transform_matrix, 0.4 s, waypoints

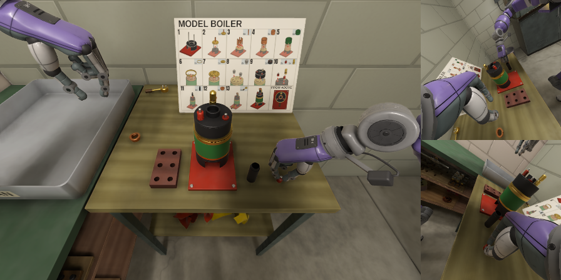R 413 -182 24, 0 0 -100, 35 94 0, 0, tips 15 36 124, 16 56 125, 7 44 72, -10 40 64. L 472 224 232, 0 0 -100, -26 97 0, 12, tips 15 -28 124, 15 -66 125, 7 -44 74, -10 -40 66. Base. Head 0 48. Camera 186 0 413, 67 0 -74, 0 -100 0
right matrix: -0.938 0.348 -0.001 0.413 0.348 0.938 0.001 -0.182 0.001 0.000 -1.000 0.024; gripper: 0.000; thumb: 0.015 0.036 0.124; index: 0.016 0.056 0.125; middle: 0.007 0.044 0.072; ring: -0.010 0.040 0.064
left matrix: -0.966 -0.259 -0.005 0.472 -0.259 0.966 -0.003 0.224 0.005 -0.001 -1.000 0.232; gripper: 0.012; thumb: 0.015 -0.028 0.124; index: 0.015 -0.066 0.125; middle: 0.007 -0.044 0.074; ring: -0.010 -0.040 0.066
base: 0.000 0.000 0.000
head: -0.001 0.838

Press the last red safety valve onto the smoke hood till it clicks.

right matrix: -0.949 0.315 -0.001 0.415 0.315 0.949 0.000 -0.176 0.001 0.000 -1.000 0.041; thumb: 0.015 0.044 0.122; index: 0.017 0.051 0.123; middle: 0.007 0.044 0.068; ring: -0.010 0.040 0.060
left index: 0.015 -0.066 0.126; middle: 0.007 -0.044 0.075; ring: -0.010 -0.040 0.065
